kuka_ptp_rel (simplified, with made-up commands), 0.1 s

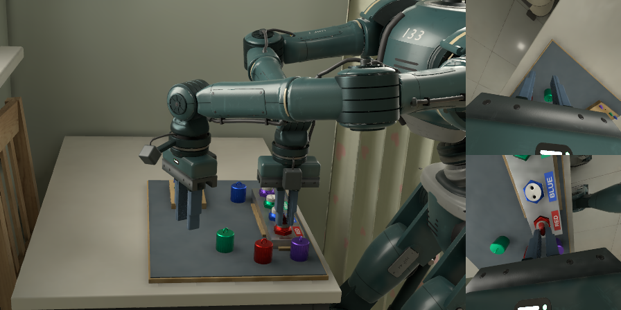R joints 83 -3 -100 91 -97 80 6, 346 103 64, 0 0 -100, -100 0 0, 10. L joints 94 36 -105 80 -84 78 -113, 541 210 116, 0 0 -100, 41 -91 0, 31. Torso joints 353. Base. Camera 625 1305 622, -13 -93 -33, -99 12 5

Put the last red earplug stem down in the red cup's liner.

R: GRIP(25.2)
